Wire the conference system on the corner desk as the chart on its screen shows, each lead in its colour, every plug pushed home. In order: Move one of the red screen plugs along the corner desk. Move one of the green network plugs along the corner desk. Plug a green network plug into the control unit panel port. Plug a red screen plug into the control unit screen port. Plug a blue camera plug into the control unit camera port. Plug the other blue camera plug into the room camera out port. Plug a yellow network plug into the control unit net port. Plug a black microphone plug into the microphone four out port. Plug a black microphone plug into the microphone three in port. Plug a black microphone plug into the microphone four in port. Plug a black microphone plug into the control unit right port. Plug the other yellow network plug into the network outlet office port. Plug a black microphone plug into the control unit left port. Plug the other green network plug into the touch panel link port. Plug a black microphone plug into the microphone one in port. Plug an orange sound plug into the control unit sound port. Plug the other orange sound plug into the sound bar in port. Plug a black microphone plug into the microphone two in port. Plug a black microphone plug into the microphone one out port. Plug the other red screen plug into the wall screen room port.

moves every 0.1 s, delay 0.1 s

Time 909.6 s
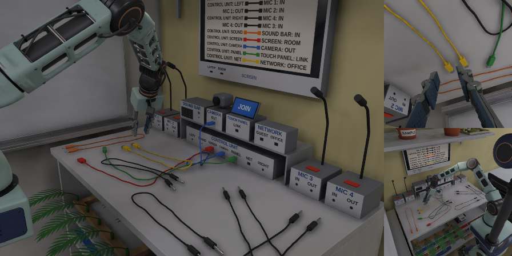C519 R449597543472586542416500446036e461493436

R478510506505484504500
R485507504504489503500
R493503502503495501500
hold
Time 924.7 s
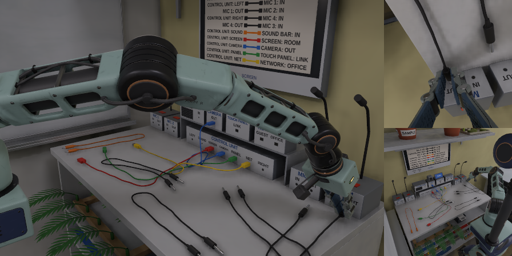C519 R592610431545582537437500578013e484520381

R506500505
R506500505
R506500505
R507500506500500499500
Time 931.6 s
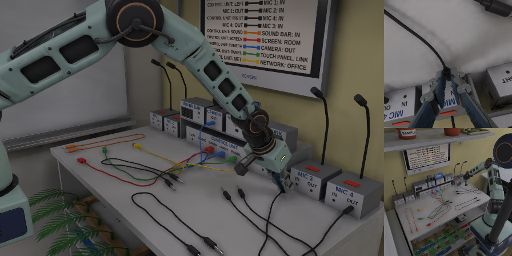C519 R564610461544581538436499577013e476497398

R504500503
R504500503
R505500504
R505500504
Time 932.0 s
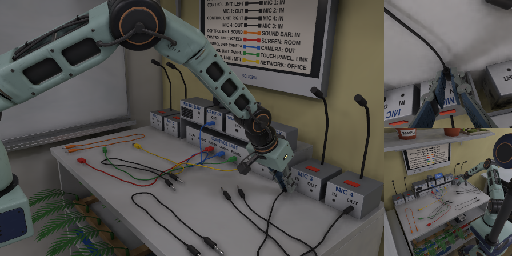C519 R565610462544581538436499577013e477498399

R504500504
R505500504500500499500
R506500505
R505500505
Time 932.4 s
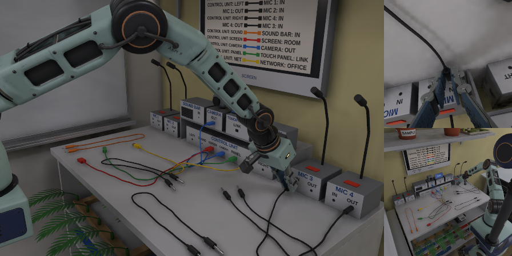C519 R567610463544581537436499577013e477500400

R505500505
R507500506
R508499507
R509499508
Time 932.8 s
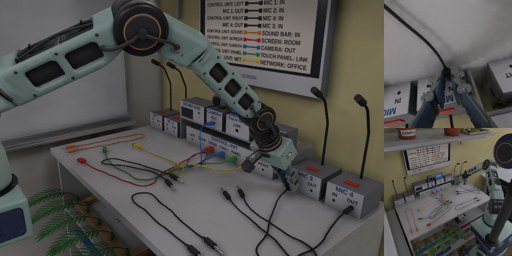C519 R568610464544582537436500577013e478501401

R509499508
R508499508
R508499508
R509499508
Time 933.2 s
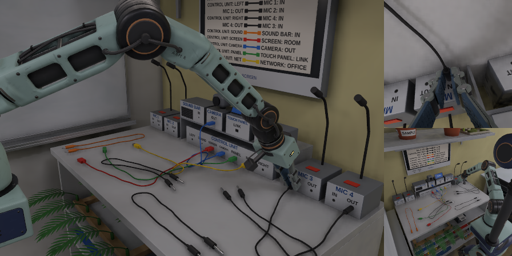C519 R570610466544582537436500577013e478503403

R501501501500500500500
R500500501501500499500
hold
hold
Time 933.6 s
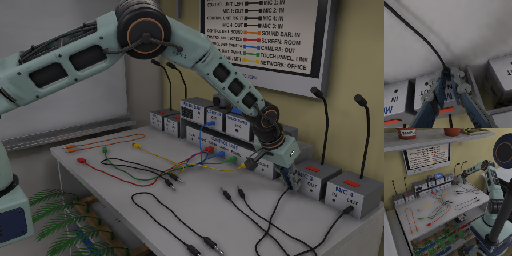C519 R570610466544582536436500577013e478502403

hold
hold
R501500501501500499523
hold
R500499502
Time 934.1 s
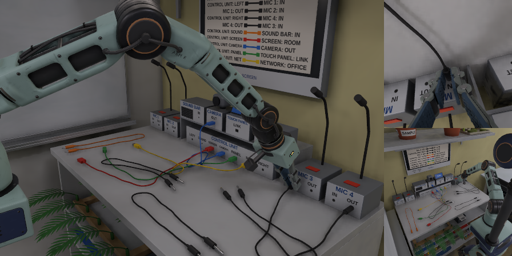C519 R570610466544582537436500577016e478502403

R500500500
hold
hold
hold
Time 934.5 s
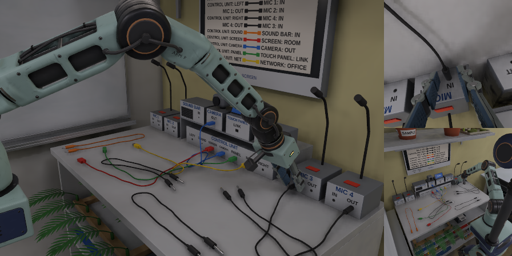C519 R570610466544581537436499577036e478502403

R494491496
R487479490500499500500
R478474487498493501500
R470478486496484503500
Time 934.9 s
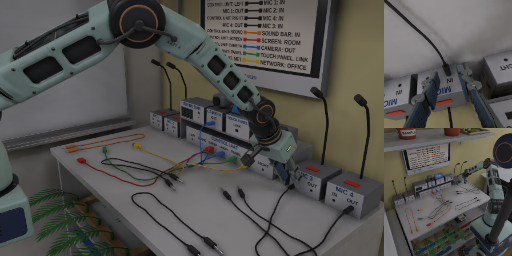C519 R566604463544581538435500576036e476497400

R467487489495478503500
R469495492495475503500
R471501496496474503500
R472502496498474503500
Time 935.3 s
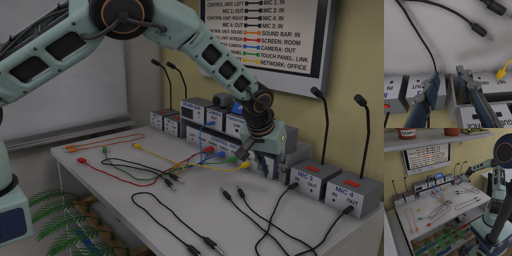C519 R553599459528586543414502551036e474492386

R472502496499474503500
R473501496501474502500
R472502496502474502500
R471503495503474501500
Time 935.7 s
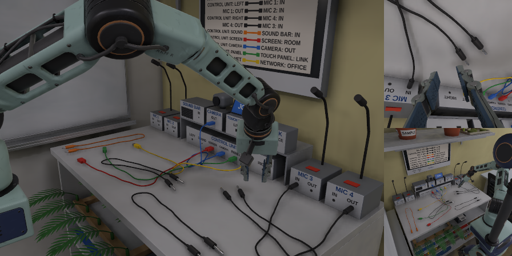C519 R540600457507586550401501514036e475498374

R473503496504475501500
R474502497505477501500
R479502497505481500500
R485502498504487500500
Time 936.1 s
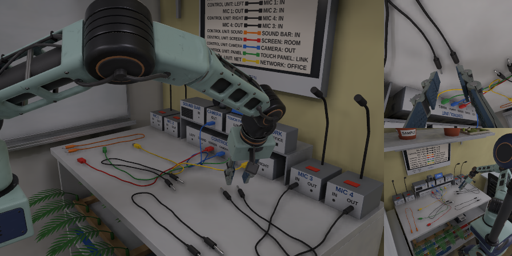C519 R529600455488583554403501478036e476506366

R491501499503493501500
R497500500501497501500
hold
hold
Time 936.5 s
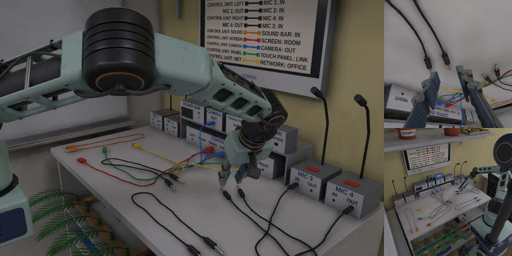C519 R526601455483582555405502468036e477510363

hold
hold
R498513506
R497525511499499501500
R497528511
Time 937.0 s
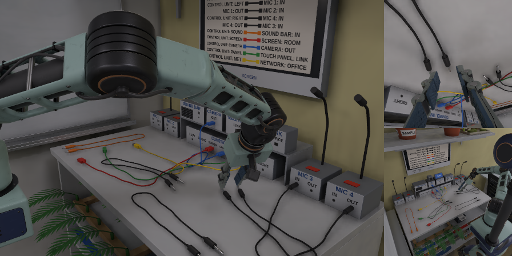C519 R525605456482582555405501468036e478511364

R498523506
R499517501
R500510500
R500504500
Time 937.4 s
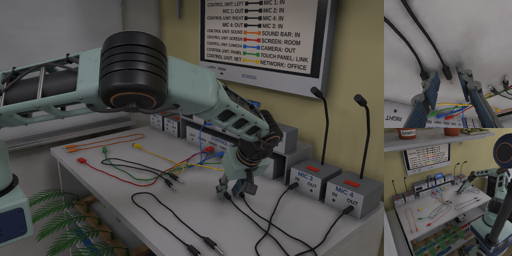C519 R525614459481582554405500468036e481517367

R500503500
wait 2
R500503500500500500490
R500503500500500500490
R500503500500500500490
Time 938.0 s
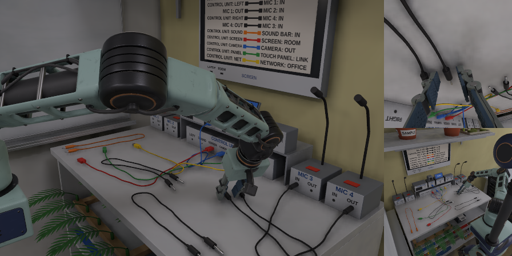C519 R525614459481582555405500468033e481517367

R500503500500500500490
R500502500499500500490
R500502500499500500490e500503498
R500502500500500500492e500503498
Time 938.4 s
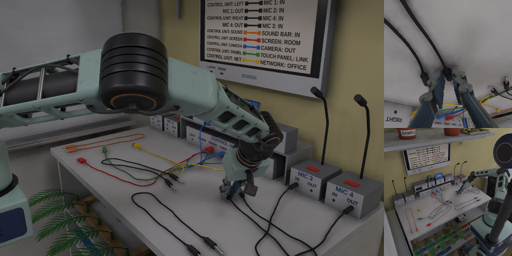C519 R525614459482582554405500468015e481518367

R499502500500500500493e500501499
R499502500500500500493
R499502500500500500493
R500494499
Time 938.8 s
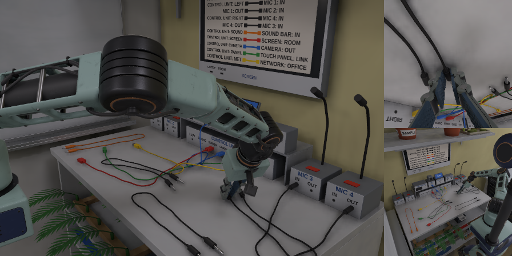C519 R525614459482582555405501468013e481518366

R501481497
R509473493498506500500
R521475487495514500500
R529483484495520501500
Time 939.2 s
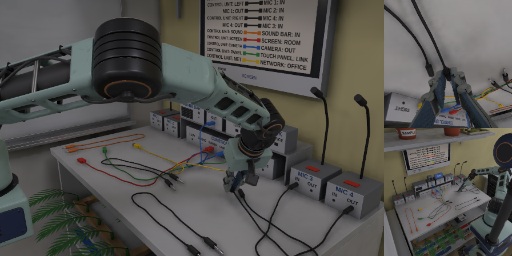C519 R528606456486583554403500474013e479513365

R532492483495522500500
R533497483496523499500
R533499484497524499500
R533499483497524499500
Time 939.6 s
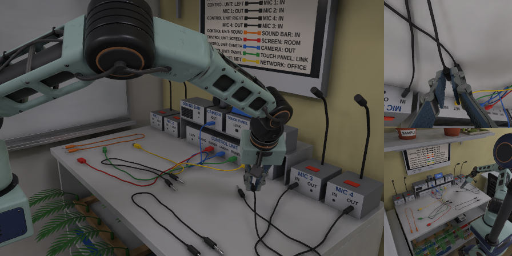C519 R542603449503587550400499508013e476505367

R532499483498524498500
R532500484500524497500
R532500483501524497500
R532500483502523497500
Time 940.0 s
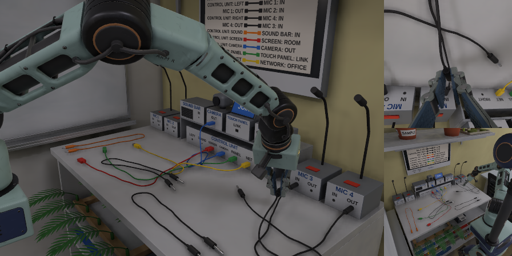C519 R556603442522587544410501544013e475500371

R532500484503523497500
R534505486504522497500
R534511492505519496500
R529516498504514497500
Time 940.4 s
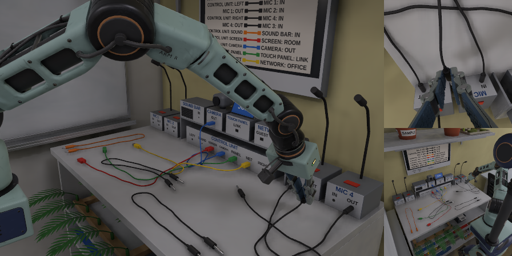C519 R571604436539584539430500571013e476499376

R519517504
R510513507500502499500
R503507504
hold
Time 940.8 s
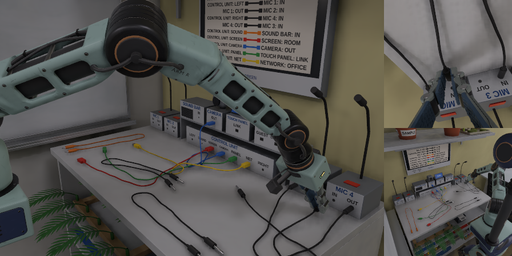C519 R579610437545582537437500578013e480506381

R499500500
hold
R501500501
R503500501
R505500501
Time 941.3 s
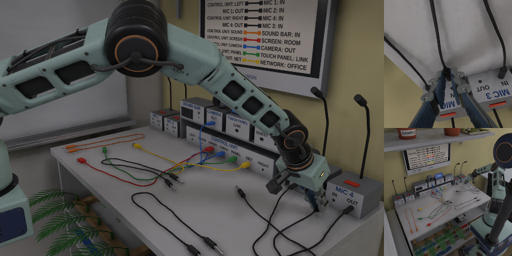C519 R579610437545582536437500578013e480506382

R505500502
R505499503
R505500504
R505500504
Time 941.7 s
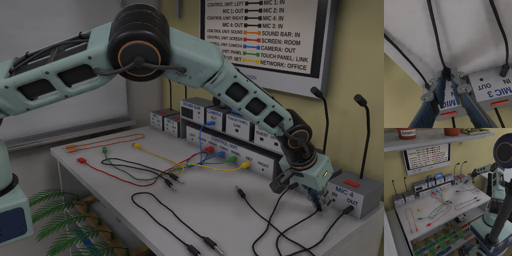C519 R581610438544582537437500578013e481508383

R504500503
R504500503
R504500503
R504500504
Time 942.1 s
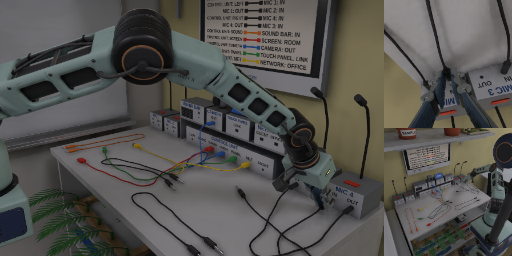C519 R583610439545582536437500578013e482510384

R505500504
R505500504
R504500504
R505500505
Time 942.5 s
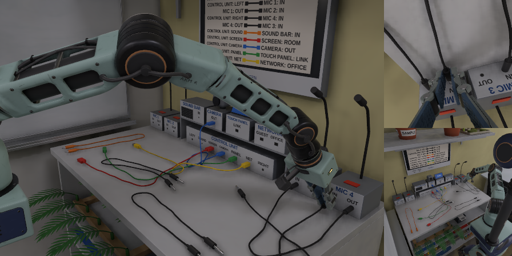C519 R585610441544582536437500578013e482511386

R506500505
R505500505
R506500505
R507500506
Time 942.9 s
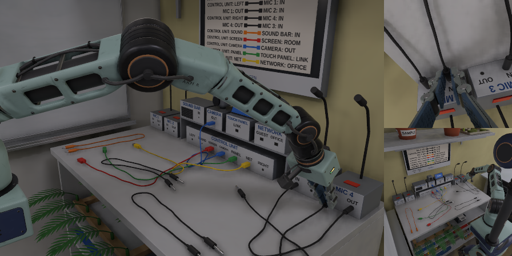C519 R586610442544582536437500578013e483513387

R509500507
R509500508
R509500508
R508500508
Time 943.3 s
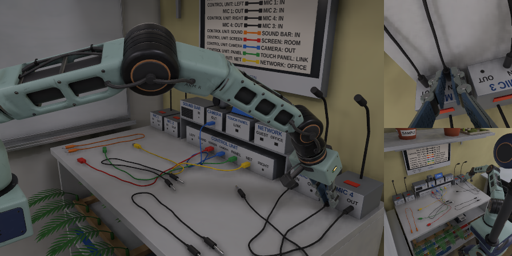C519 R588610443543583536437500577013e484515389

R508500508
R510500509
R501501501501500499500
hold
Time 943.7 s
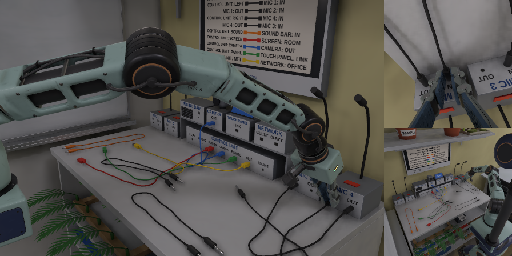C519 R589610444543583536437499577013e484517391

hold
hold
hold
hold
R499500501500500499523
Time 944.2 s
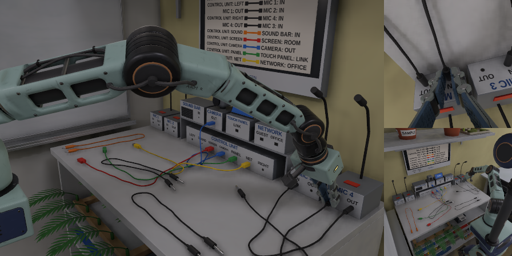C519 R589610444544582536437500577013e484516390

hold
hold
hold
hold
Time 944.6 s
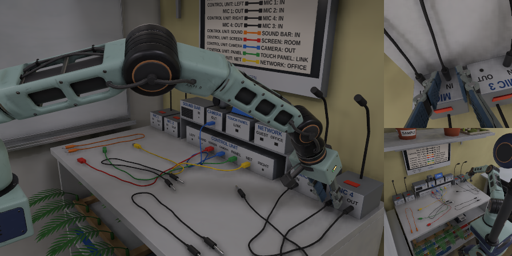C519 R588610444544582536437500577036e484515390

hold
R498496498
R492485493
R482476491500497500500
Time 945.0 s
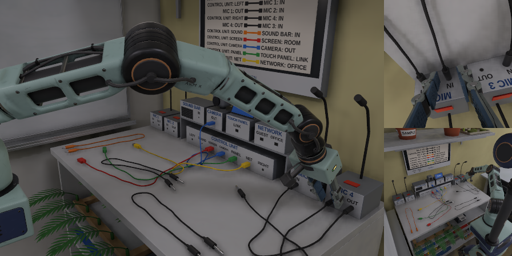C519 R588609444544582536437500577036e484514389

R471475495498489501500
R464482502496482503500
R462490509496478504500
R463497513496476503500
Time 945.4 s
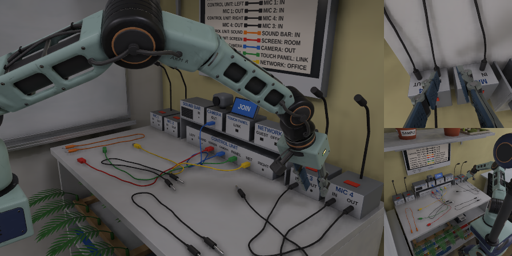C519 R574600442536584540423502564036e479503381

R465501515497476503500
R466502515499476503500
R466502514500475502500
R465502514501475501500
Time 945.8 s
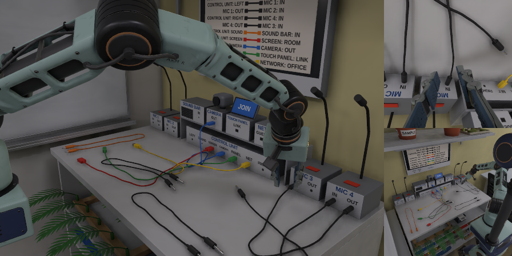C519 R559599448517587547406501533036e478502376

R465503515503476501500
R466502515504476501500
R469502513504478501500
R472502512504481500500
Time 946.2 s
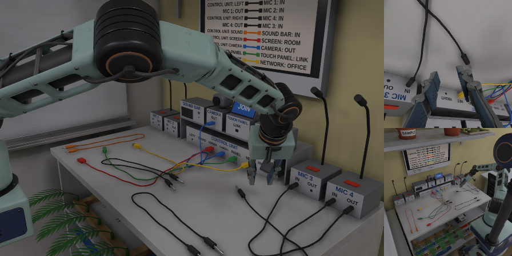C519 R544600455499585553400501497036e478507371

R479502510504486500500
R487501505503491500500
hold
hold
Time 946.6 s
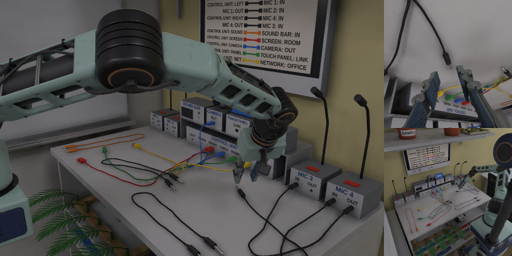C519 R536601458489582556402502478036e479510369

R500500501
R500500501
R500505502500499501500
R499516507500498502500
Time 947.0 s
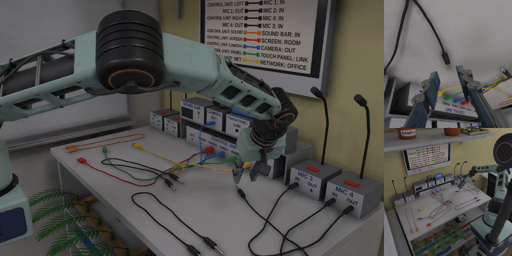C519 R536601458489582556403502478036e479511369

R498526511500498502500
R498527509
R499522504e505515503
R500514501e503511500
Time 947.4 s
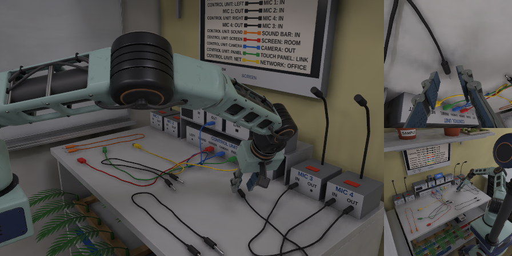C519 R535611462485582556403499475036e482517373

R500509500e501506499
Re501502500
hold
hold
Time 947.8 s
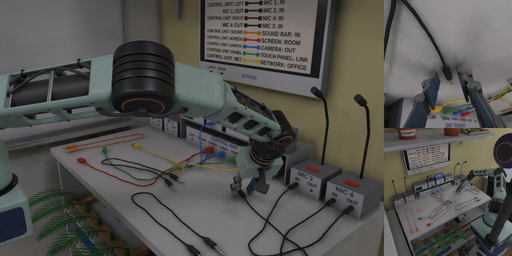C519 R535614462486581556403500476036e483521373

R499502500499500500490
R500502500499500500490
R500502500500500501490
R499502500500500501473
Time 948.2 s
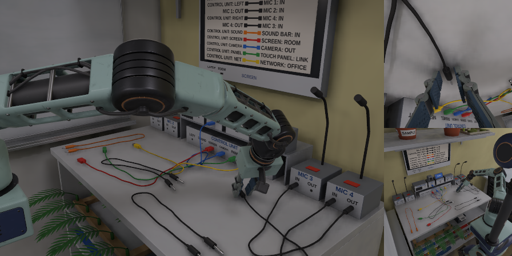C519 R535614462486582556403500476026e483520373

hold
hold
hold
hold
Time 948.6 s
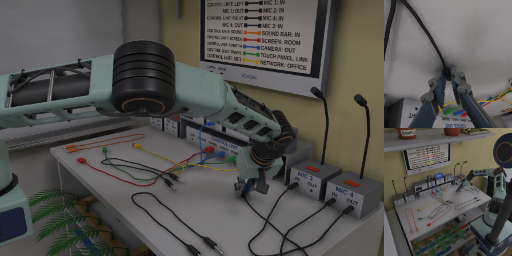C519 R535614462486582556403500476013e483520373

R499500500
R500489499499500500500
R501475499499502500500
R502470503497510500500
R501477509495518501500
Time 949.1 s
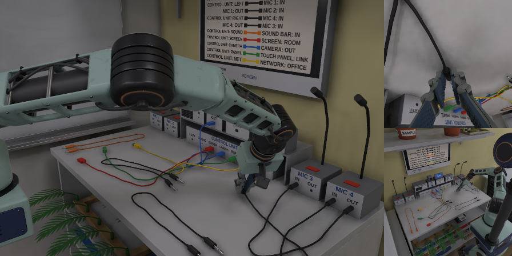C519 R535609462486582555403499477013e482517373

R501488514495523500500
R501495515495524500500
R501498515496525499500
R501499515498525499500
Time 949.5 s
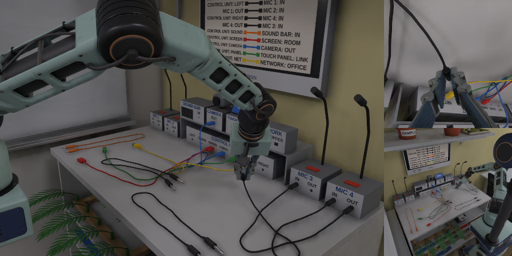C519 R535603467503586551400498509013e477501379

R501499515499525498500
R501499516500525498500
R501499516502525497500
R501500515503525497500
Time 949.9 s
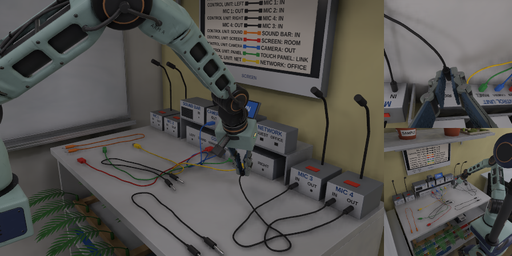C519 R536603474523587545411500546013e471488394

R504505518504524497500
R508511520504521497500
R511515517502513498500
R512516512501505499500
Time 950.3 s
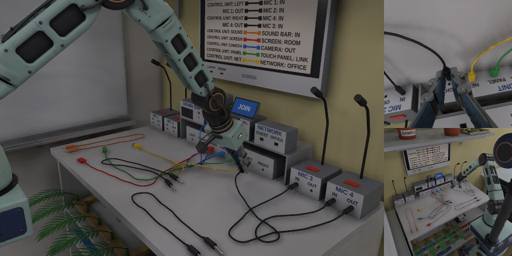C519 R538605481541583538433499574013e463483416

R508512506
R502506502
R499501501500500499500
hold
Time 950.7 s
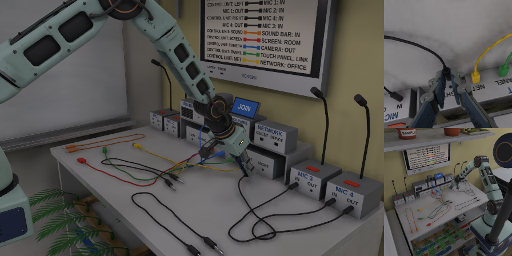C519 R541610484543582537436499577013e464487422

hold
hold
hold
R501500500
R503500499
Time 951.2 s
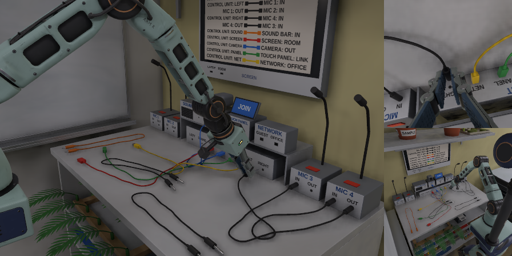C519 R541610484544582537436499577013e464487423

R505501498500501500500
R505501498
R505501500
R505500502
